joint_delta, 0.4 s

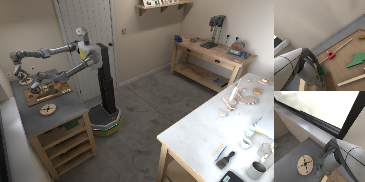R joints 86 19 -42 57 81 -87 41, 753 60 1232, -47 30 -83, 86 37 -35, 10, tips 17 32 123, 18 70 123, 7 47 80, -11 44 71. L joints 71 5 -83 65 34 -74 91, 720 -132 922, 0 2 -100, -99 -11 0, 20, tips 15 -25 122, 18 -74 123, 7 -48 68, -11 -46 60. Torso joints 822. Base. Camera 750 1804 2081, -50 -63 -59, -78 62 0

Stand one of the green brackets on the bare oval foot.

R500501500501500500500499t500500500i500500500m500501500r500500499 L549583483618542471321485t501488497i501510497m500500500r500500500 B500500500
